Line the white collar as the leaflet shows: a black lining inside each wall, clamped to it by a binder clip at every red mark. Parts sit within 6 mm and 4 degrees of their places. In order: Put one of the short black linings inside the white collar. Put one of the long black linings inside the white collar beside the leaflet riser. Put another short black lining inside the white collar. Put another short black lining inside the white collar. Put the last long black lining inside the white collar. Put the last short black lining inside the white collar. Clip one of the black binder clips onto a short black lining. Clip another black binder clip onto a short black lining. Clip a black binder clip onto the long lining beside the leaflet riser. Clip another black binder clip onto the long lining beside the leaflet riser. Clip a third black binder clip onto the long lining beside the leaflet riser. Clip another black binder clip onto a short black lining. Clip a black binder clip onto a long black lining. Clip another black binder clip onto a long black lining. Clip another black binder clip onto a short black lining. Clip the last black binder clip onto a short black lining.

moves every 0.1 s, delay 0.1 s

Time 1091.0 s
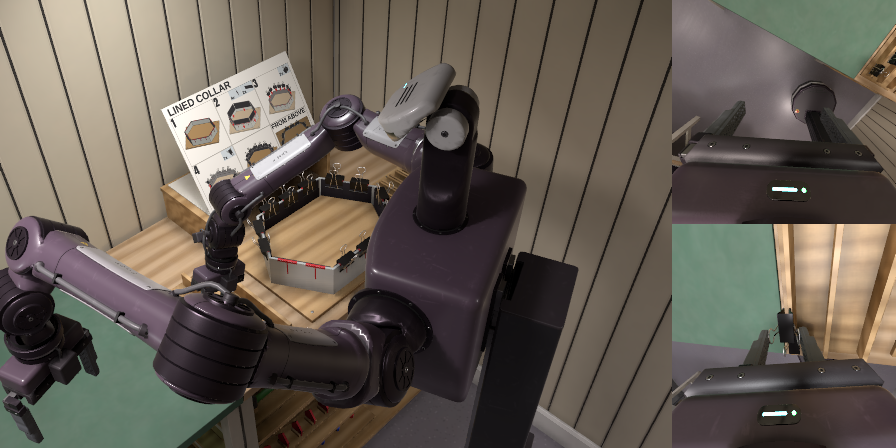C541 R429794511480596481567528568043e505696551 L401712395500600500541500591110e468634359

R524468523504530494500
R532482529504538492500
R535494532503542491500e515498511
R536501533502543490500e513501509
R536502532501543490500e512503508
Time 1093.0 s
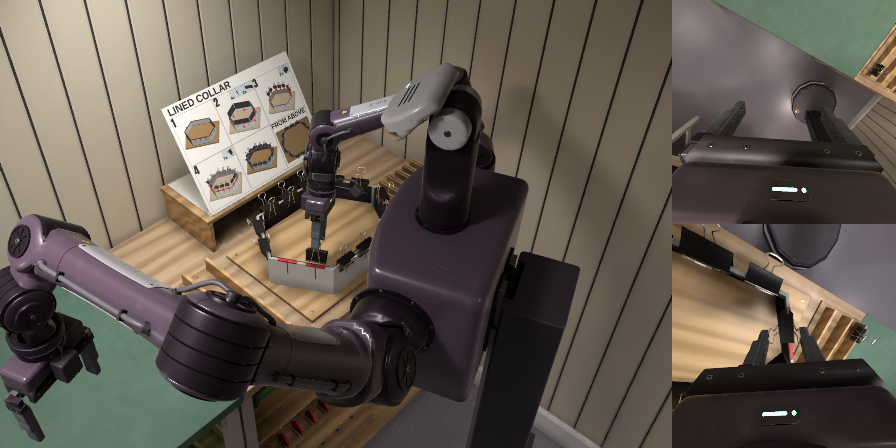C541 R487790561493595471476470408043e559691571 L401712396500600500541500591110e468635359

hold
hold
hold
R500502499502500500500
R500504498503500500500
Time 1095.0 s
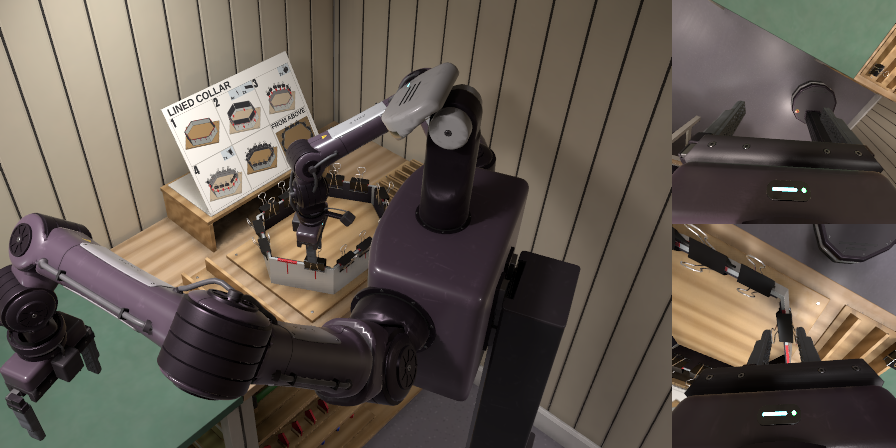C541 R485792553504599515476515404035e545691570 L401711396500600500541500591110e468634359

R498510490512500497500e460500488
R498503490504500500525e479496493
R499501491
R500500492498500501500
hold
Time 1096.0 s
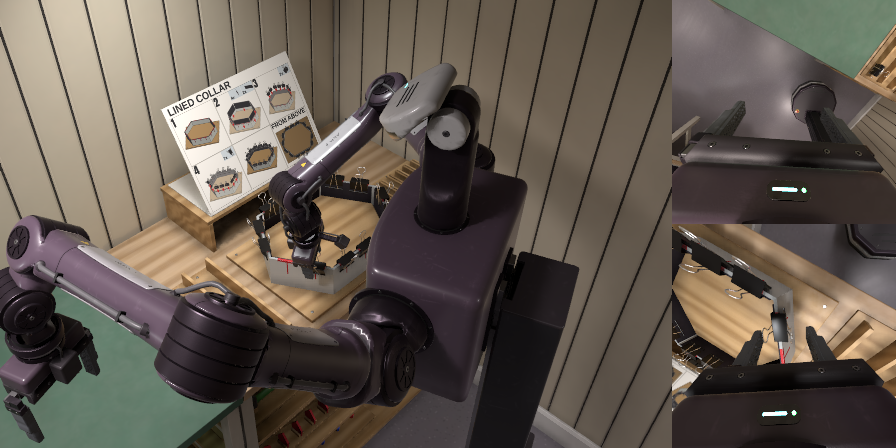C541 R484796550508595532477533408061e529692566 L401712395500600500541500591110e468634359

R500485497e497487500
R498474492500498500500e493475497 Le498500504
R493471485500490500500e489475495
R488475480499480500500e491480495
R482486478499469500500e491487495
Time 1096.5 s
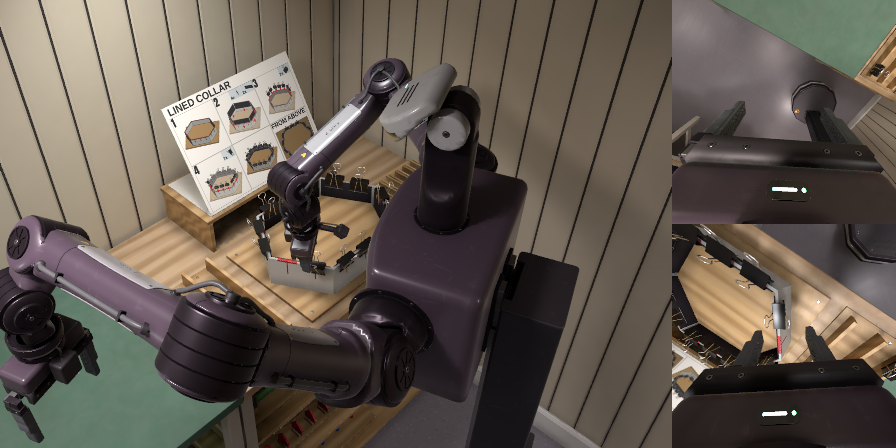C541 R482787547506595531483532407061e527683565 L401712395500600500541500591110e468634359

R478497477500461500500
R476503476500458500500
R476506476499458500500
R477506476499457500500
R478506476499457500500
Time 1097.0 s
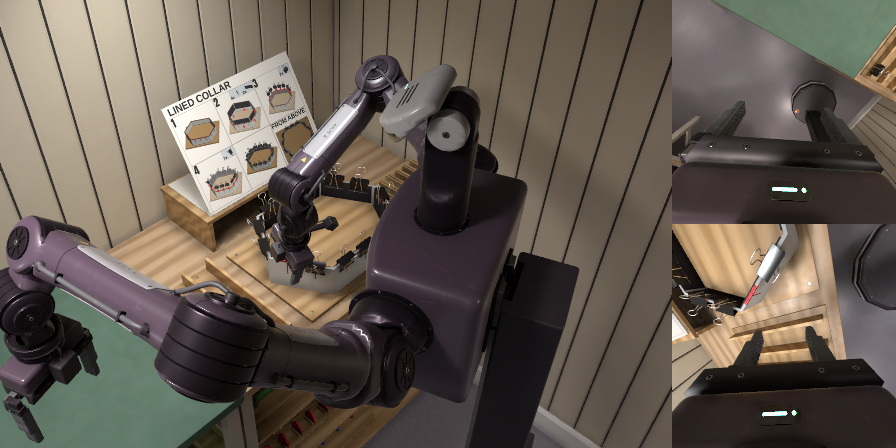C541 R469785532483595525555530422061e523680563 L401712395500600500541500591110e468634359

R479505475499457500500
R479505475500457500500
R479506475500457500500e489498494
R479506475500457499500e488498493
R479505474500457499500e489507494
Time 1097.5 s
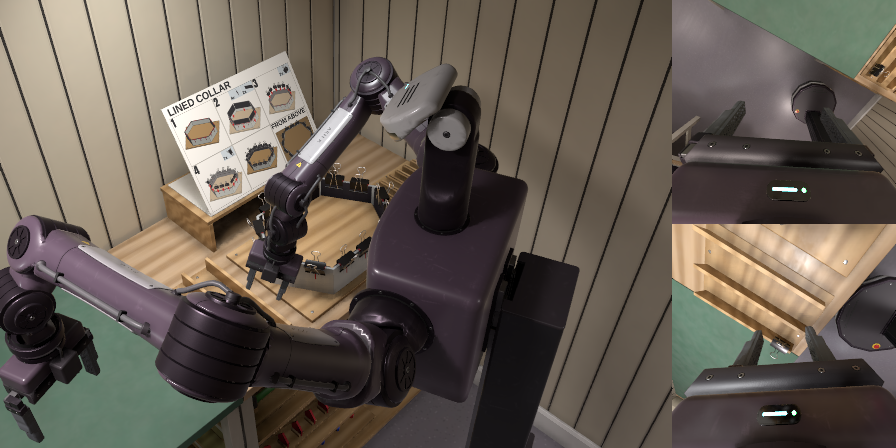C541 R456789519471596504595529489061e520681561 L401712395500600500541500591110e468634359

R481505474499458500500
R482505475499458500500
R484505477500460500500
R488503482500469500500
R492502489500479500500
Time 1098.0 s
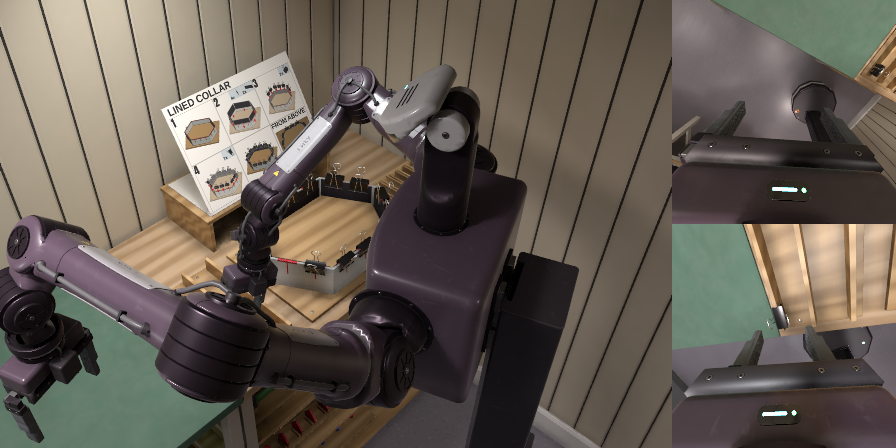C541 R445792505478596483576528559061e511683556 L401712395500600500541500591110e468635359

R497500495500489500500
hold
R502499501500500501500
hold
R501500500
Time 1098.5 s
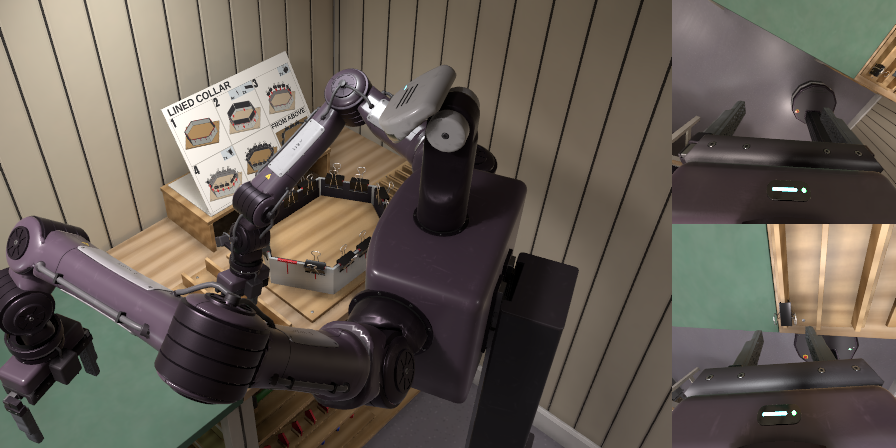C541 R443792503481596480567528569061e508682553 L401712395500600500541500591110e468635359

R500501500
R499510498
R498520496e489511491
R497526495
R495527495
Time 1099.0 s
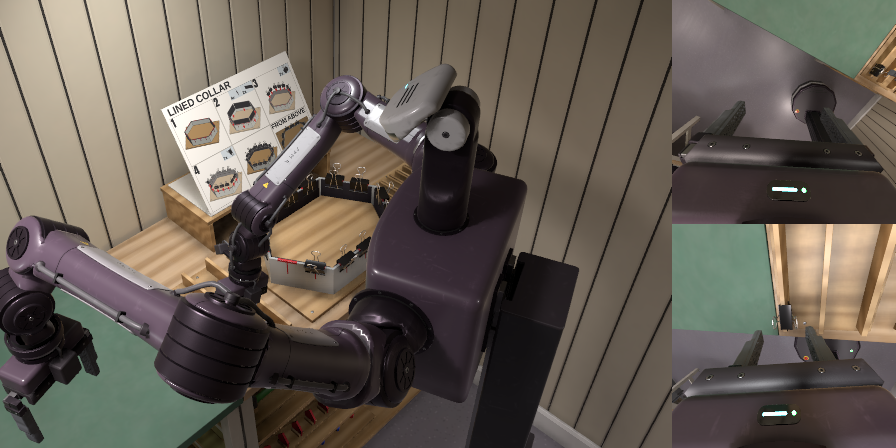C541 R442798502481596480567528569061e505685551 L401712395500600500541500591110e468634359

R496525496
R498519497500500500462
R500510498
R501502500
hold
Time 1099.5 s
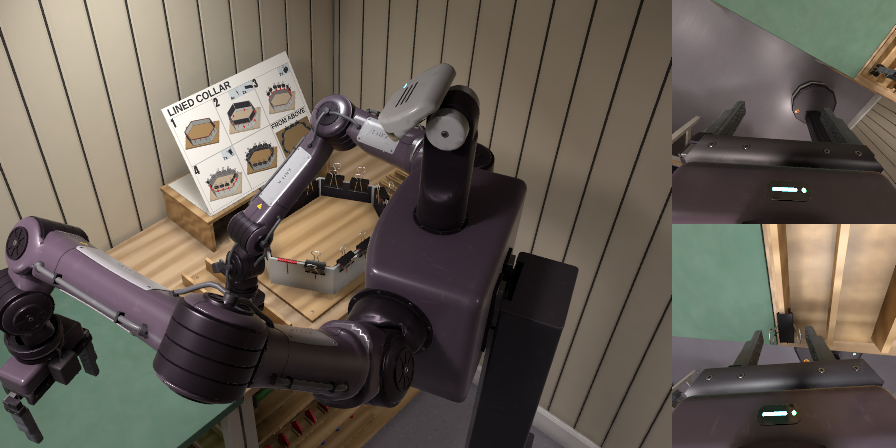C541 R440809500481596480567527569061e501693547 L400712395500600500541500591110e468634359

hold
hold
hold
hold
R501496500
R501483501
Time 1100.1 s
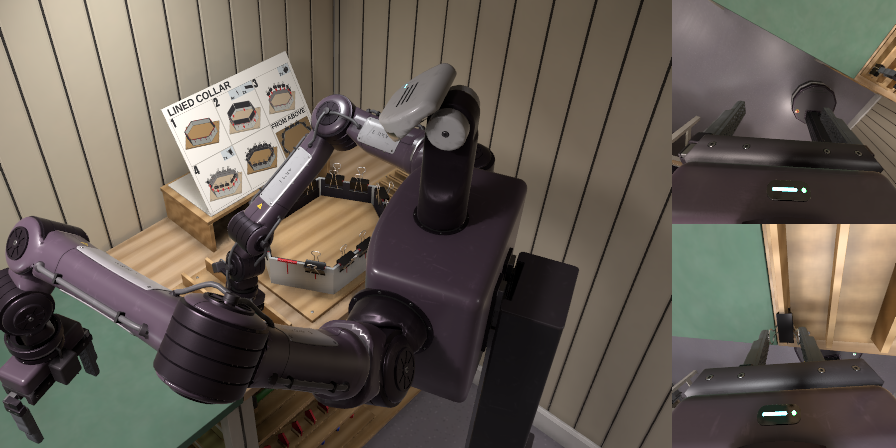C541 R440809500481596480567527569042e501693547 L401712395500600500541500591110e468634359

R501468501
R502456500e506473507 Le497501504
R504451503501503499500e508470507
R508457516502516497500e512477509
R512468529504530495500e514483510
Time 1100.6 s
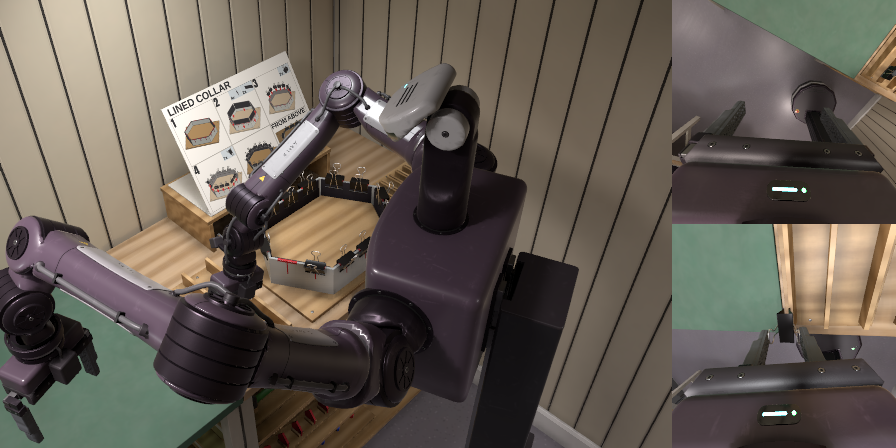C541 R440788501480596482571527565043e505682551 L401712395500600500541500591110e468634359

R516483537504538492500e511493508
R518494541503542491500e508499506
R519500542502543490500
R520501540501543490500
R520501538499543490500
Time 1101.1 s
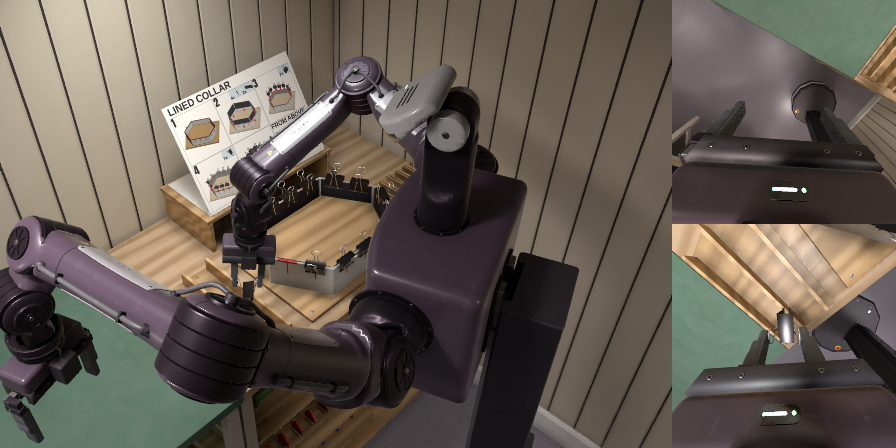C541 R449782522490599499599510499043e512678556 L401712395500600500541500591110e468635359

R520501538498543490500
R520501537496543491500e513507509
R520501537494544492500e516507510
R518501536493543493500e518507511
R517501535492543494500
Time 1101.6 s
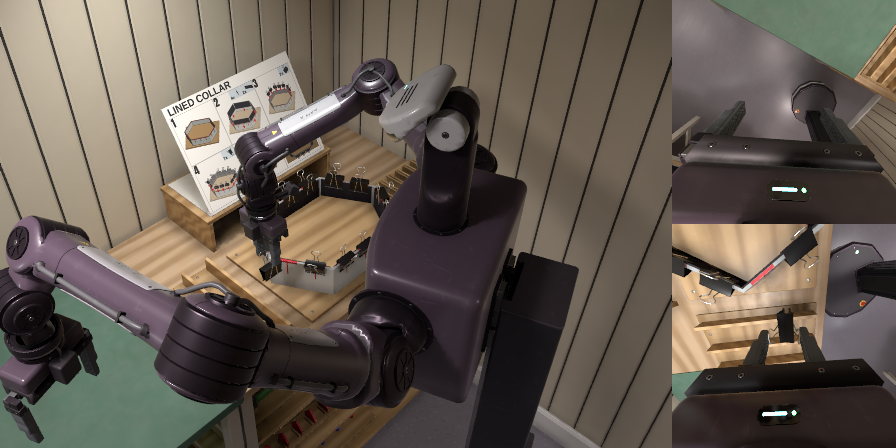C541 R460783543505600493565491425043e521682562 L401712395500600500541500591110e468634359

R517501535492543496500
R516500535491542497500
R515502533491540499500
R513506529492536500500
R508513519495523501500
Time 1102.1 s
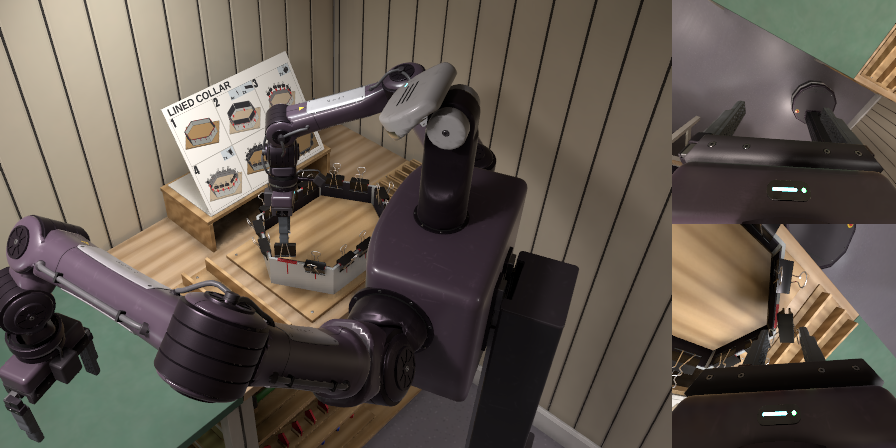C541 R468784562498596473491473404043e537687568 L401712395500600500541500591110e468634359

R503517508498510501500
R501511501
R500503499500501500500
hold
hold
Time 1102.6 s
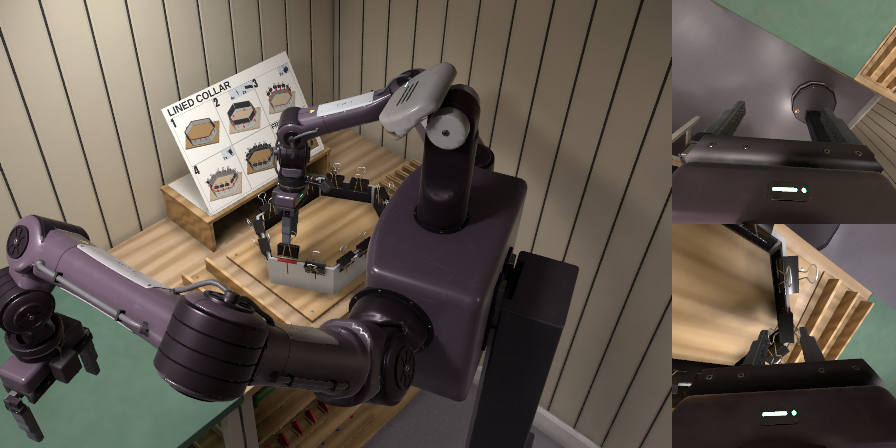C541 R469790565493595471476470408043e541691569 L401712395500600500541500591110e468634359

hold
hold
R501502499501500500500
R500504499502500500500
R500503496502500500500
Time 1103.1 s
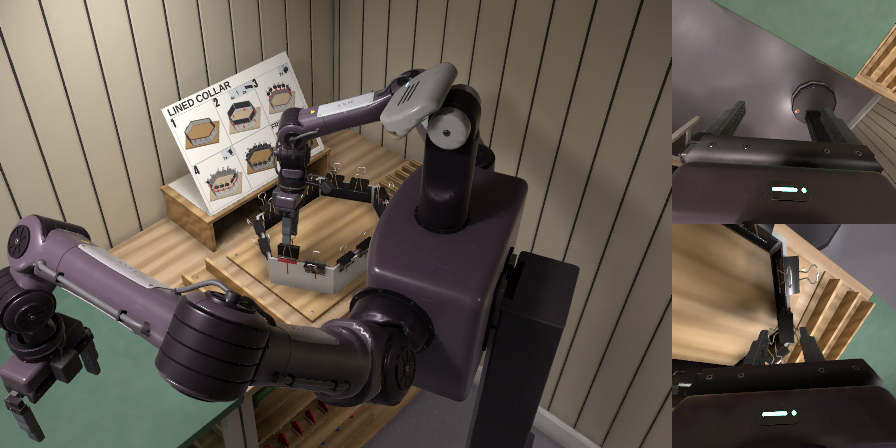C541 R470791565493596472476471407043e541692569 L401712395500600500541500591110e468634359

R500500494502500500500
R500498492505500499500
R499497490509500498500e491494499
R498497487513500496500
R498497485514500496500
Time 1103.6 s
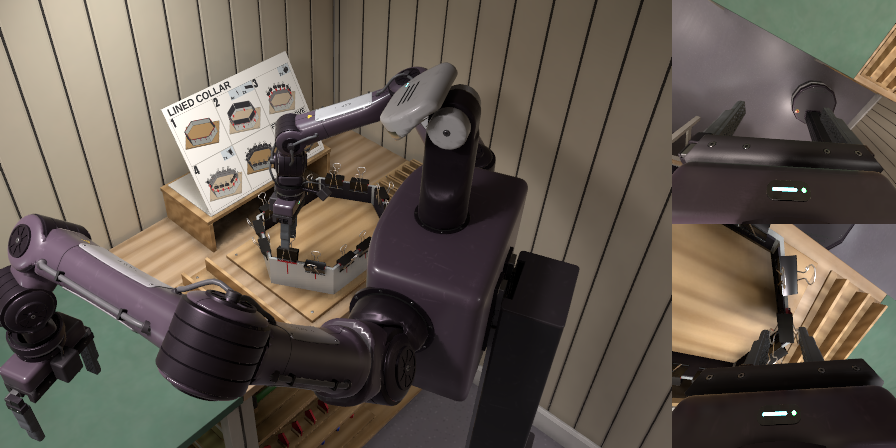C541 R469791563495599484476483404041e540690569 L401711396500600500541500591110e468634359

R498498489508500498500
hold
hold
hold
R499504491508500499500
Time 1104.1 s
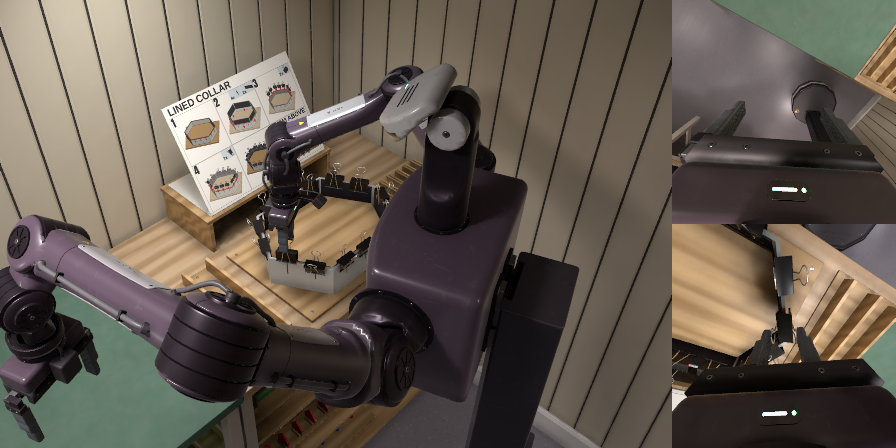C541 R468790560499600496475495403036e536689568 L401712395500600500541500591110e468634359

R498508486517500496500
R498512487521500494500
R498514490520500495500
R499510491513500497500
R499504490505500499524
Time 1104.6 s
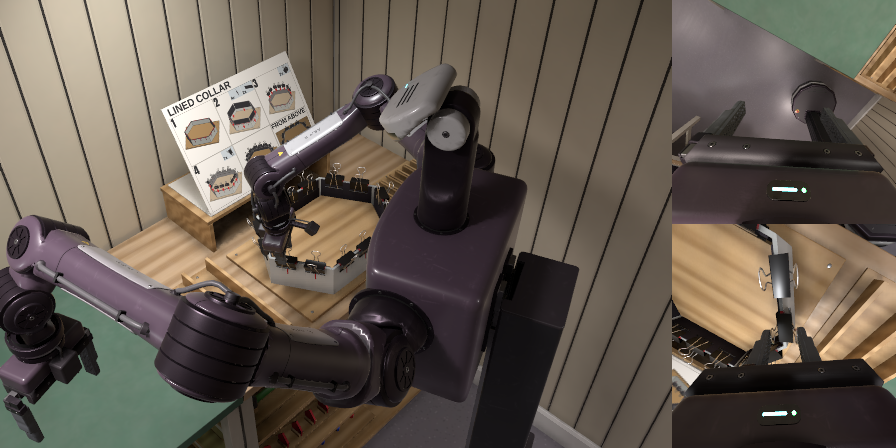C541 R467795556508595529477530407036e522691563 L400712395500600500541500591110e468634359

R500501491500500501500
R500501492498500501500
hold
hold
hold
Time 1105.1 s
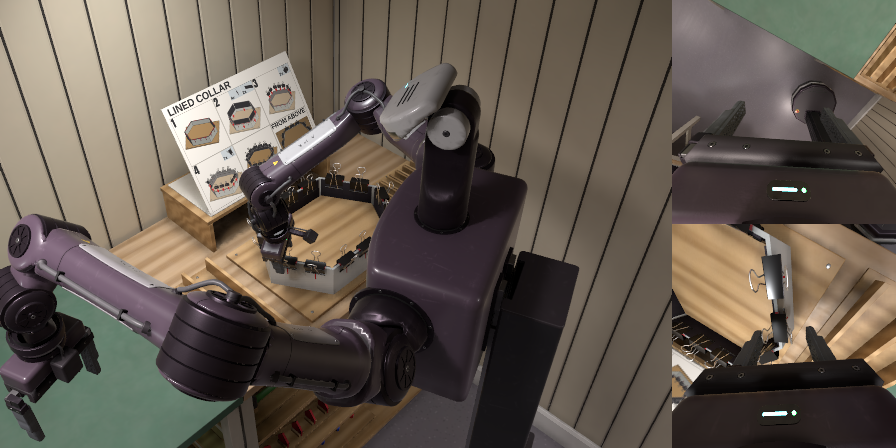C541 R467796554508594532477533408062e517692560 L401711395500600500541500591110e468634359

R501499498
R501499500
R501496501
R500486498e497488499
R500475493e495478498 Le496500504
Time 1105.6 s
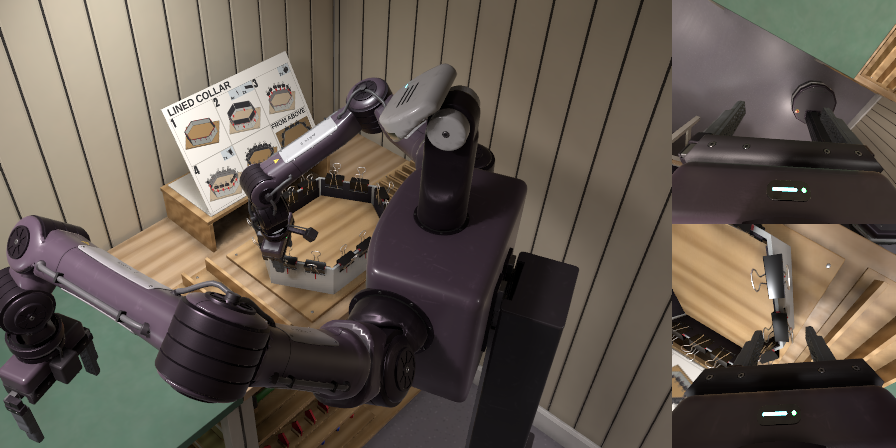C541 R467795555508595531477532408061e518692561 L401712395500600500541500591110e468634359

R503467490499501501500e499474499
R508464490498503502500e506473502
R518461493496507504500e521470508
R527459495494510506500e536472513
R533460496493512507500e547482515
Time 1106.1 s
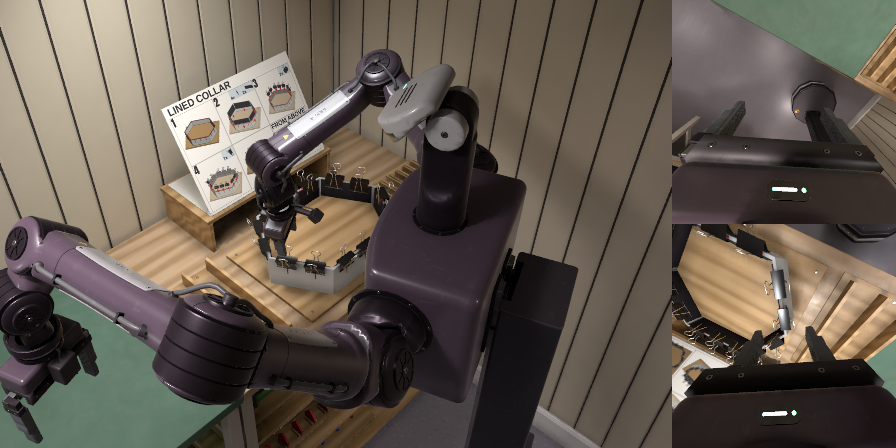C541 R471775550505596526468527409061e523677563 L400712395500600500541500591110e468634359

R534463497494512507500e550487513
R527472498495509506500e540490507
R517481499497506504500
R508490499498504502500
hold
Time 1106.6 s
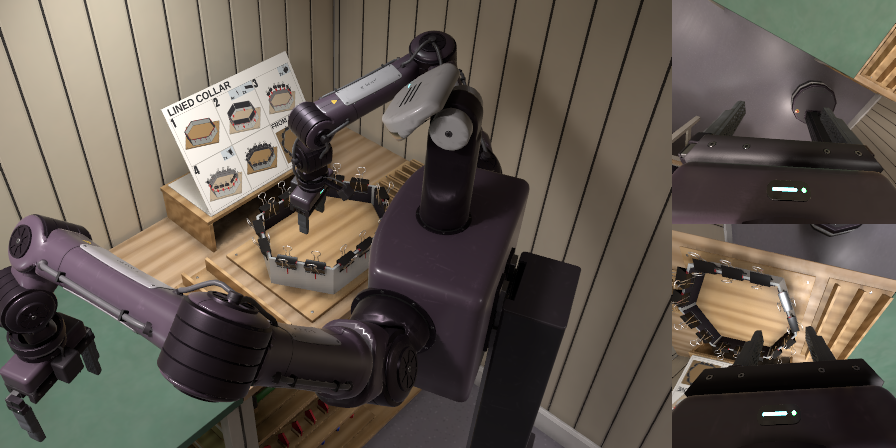C541 R485760548497598518451514414061e547670568 L401711395500600500541500591110e468634359

hold
hold
hold
hold
R503499500
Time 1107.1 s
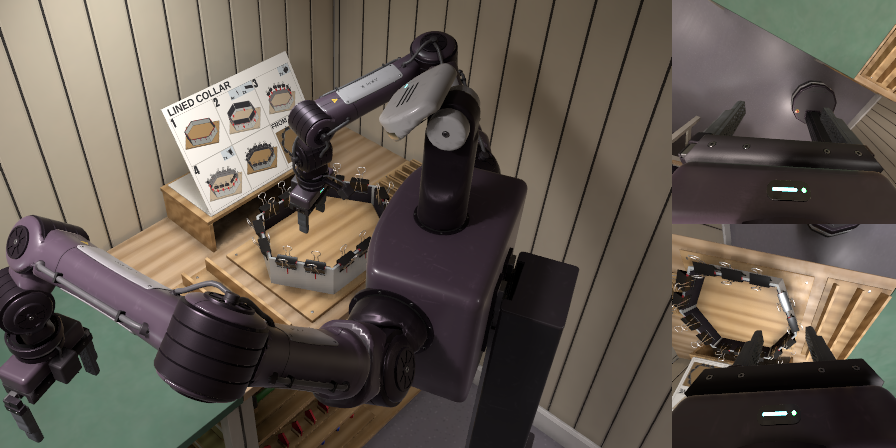C541 R485760548497599517450513414061e549670569 L401712395500600500541500591110e468634359

R503499501
hold
hold
hold
hold
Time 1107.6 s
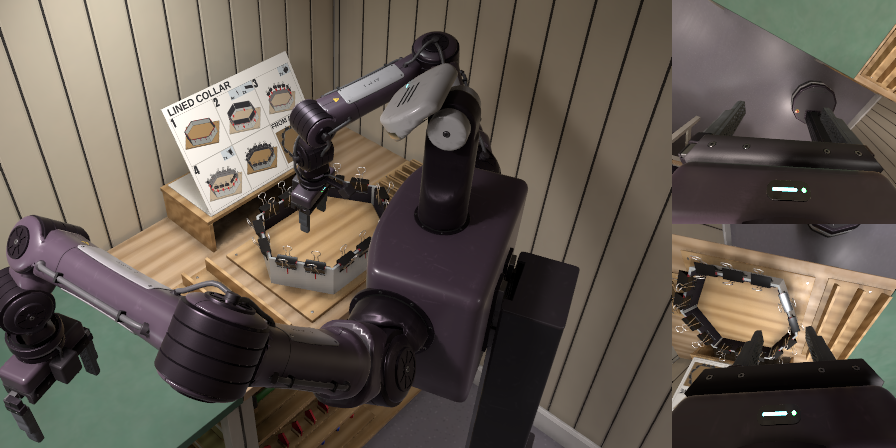C541 R485760549497599517451514414061e549670569 L401712395500600500541500591110e468634359

hold
hold
hold
hold
hold
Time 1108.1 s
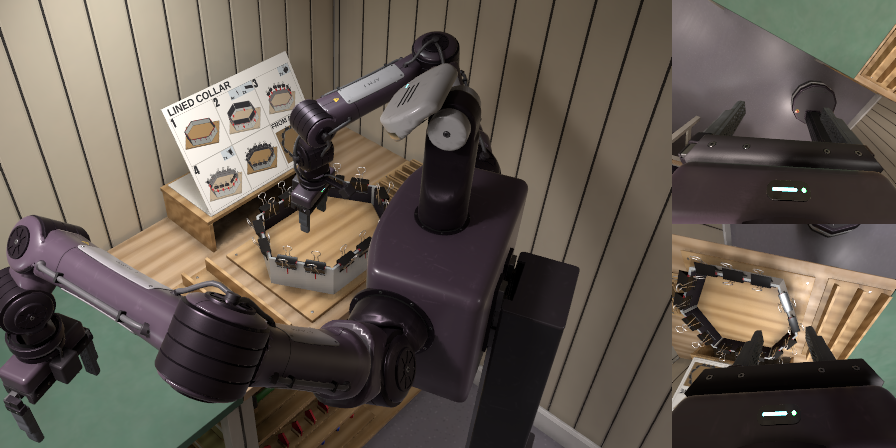C541 R485759549497599517451514414061e549670569 L401712395500600500541500591110e468634359

done
